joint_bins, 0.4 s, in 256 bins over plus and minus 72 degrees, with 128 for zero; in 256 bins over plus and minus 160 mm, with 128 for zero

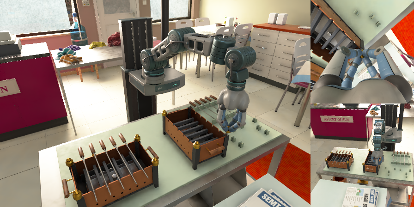R joints 25 -29 52 47 -1 81 5, 727 -28 166, 0 0 -100, 100 0 0, 9, tips 0 -13 157, 13 0 156, 0 14 157, -14 0 157. Torso joints 575. Base. Camera 1156 -561 623, -78 40 -49, 48 88 -3

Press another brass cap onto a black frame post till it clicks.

130 126 128 131 128 124 128 0 128 128 128 128 128 128 128 128 128 128 128 128 128 128 128 128
